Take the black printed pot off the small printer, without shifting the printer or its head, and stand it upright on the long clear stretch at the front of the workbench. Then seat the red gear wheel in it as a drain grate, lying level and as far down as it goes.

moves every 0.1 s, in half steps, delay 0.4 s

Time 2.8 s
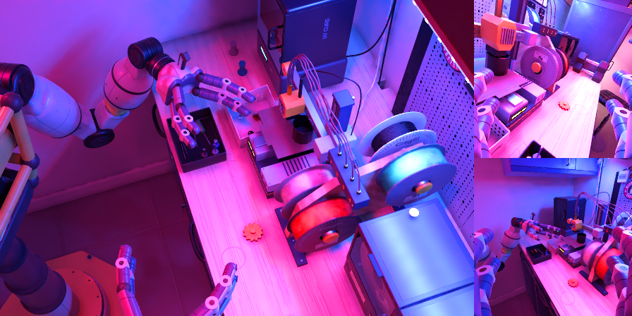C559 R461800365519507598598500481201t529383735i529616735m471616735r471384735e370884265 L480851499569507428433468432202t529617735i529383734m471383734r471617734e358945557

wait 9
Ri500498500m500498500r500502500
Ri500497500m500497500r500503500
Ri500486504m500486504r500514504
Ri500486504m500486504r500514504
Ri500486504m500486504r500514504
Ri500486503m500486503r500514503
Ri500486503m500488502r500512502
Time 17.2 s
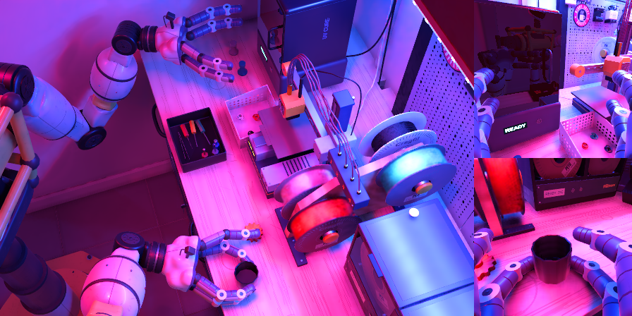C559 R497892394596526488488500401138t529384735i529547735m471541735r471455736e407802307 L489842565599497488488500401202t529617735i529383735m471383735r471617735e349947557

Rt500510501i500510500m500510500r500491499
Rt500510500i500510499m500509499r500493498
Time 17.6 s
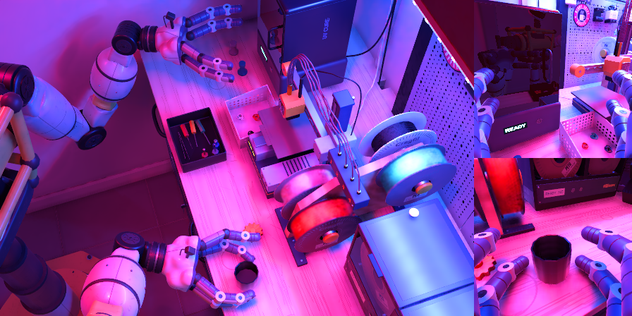C559 R497892394596526488488500401142t529397736i529565736m471557738r471438738e407802307 L489842565599497488488500401202t529617735i529383735m471383735r471617735e349947557

Rt500509499m500508498r500493498
Rt500509499m500508499
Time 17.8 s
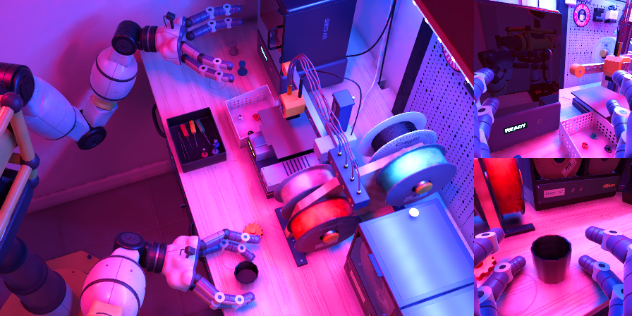C559 R497892394596526488488500401141t529404737i529571736m471563737r471433737e407802307 L489842565599497488488500401202t529617735i529383735m471383735r471617735e349947557

Rt500507499m500505499
Rr500499500
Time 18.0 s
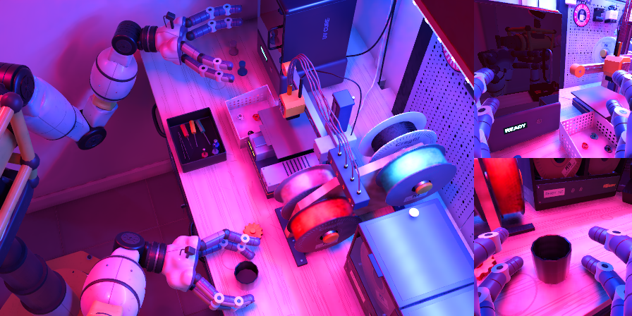C559 R497892394596526488488500401140t529411736i529576735m471569736r471428736e407802307 L489842565599497488488500401202t529617735i529383735m471383735r471617735e349947557

hold
R490490501t500512500i500489500m500489500r500513501
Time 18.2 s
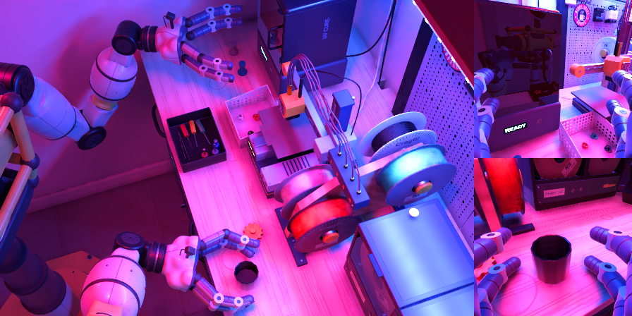C559 R497892394596526488488500401135t529417736i529577735m471574735r471424735e407802307 L489842565599497488488500401202t529617735i529383735m471383735r471617735e349947557

R472470503m500488500r500512500
R455444506t500509500i500489500m500488500r500512500
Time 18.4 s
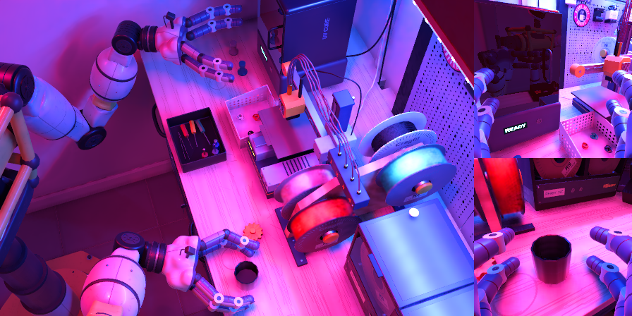C559 R497892394596526488488500401129t529422735i529577735m471577735r471422734e407802307 L489842565599497488488500401202t529617735i529383735m471383735r471617735e349947557

R447422511498498503500t500511500i500488500m500488500r500512500
R459420518493494507500t500511500i500488500m500488500r500512500e475424491
R477440531487486516500t500511500i500488500m500488500r500512500
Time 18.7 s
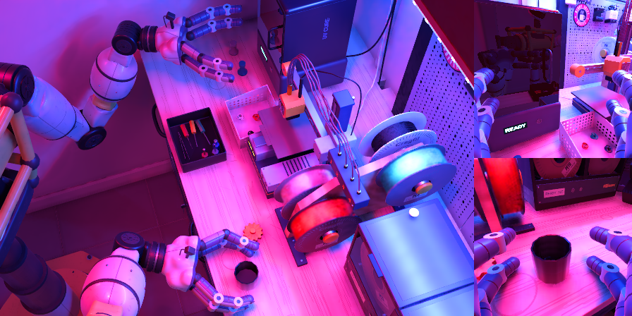C559 R496891394596526489488500401123t529426735i529575735m471575734r471425735e407801307 L489842565599497488488500401202t529617735i529383735m471383735r471617735e349947557

R494466542485482523500t500512495i500488495m500488495r500512494
R507488548486480529500t500512489i500487487m500488488r500512487
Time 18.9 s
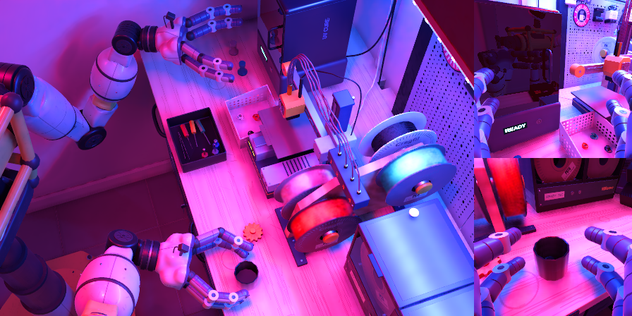C559 R492886394596526489489500401107t529434735i529567735m471566735r471434735e405798306 L489842565599497487487500401202t529617735i529383735m471383735r471617735e349947557

R515502550489482531500t500510485i500488482m500487478r500513478
R524502554492484533500t500511483i500488482m500489482r500511483e488464514
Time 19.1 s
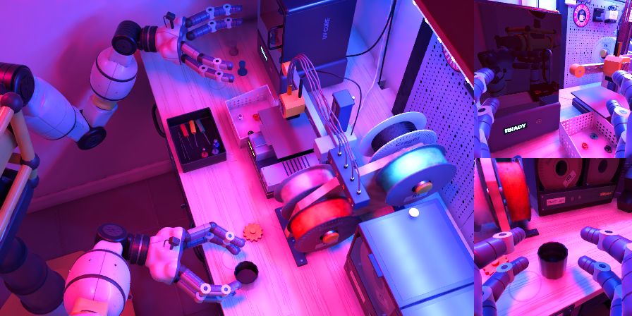C559 R487877396595528491491498400091t529442735i529559735m471558735r471442735e403790304 L489842565599497487487500401202t529617735i529383735m471383735r471617735e349947557

R536500558497488537500t500509493i500499501m500499502r500501502e493468522
R545494559502492537500t500506498i500494501m500494504r500506503e498478525
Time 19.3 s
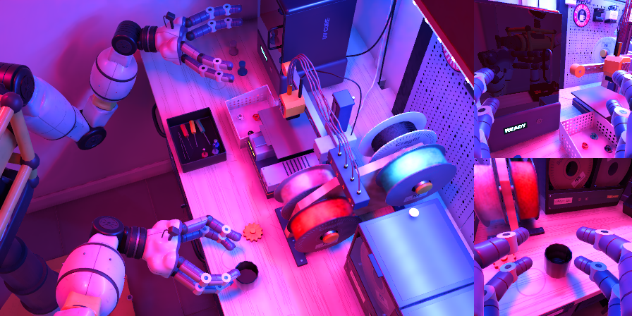C559 R486874400593535495498491400076t529449733i529551734m471550733r471450733e400783304 L489842565599497488488500401202t529617735i529383735m471383735r471617735e349947557

R552492556506496538500t500497501i500498495m500498496r500502496e506492530
R556490556509498537500t500497494i500499491m500500491r500500492
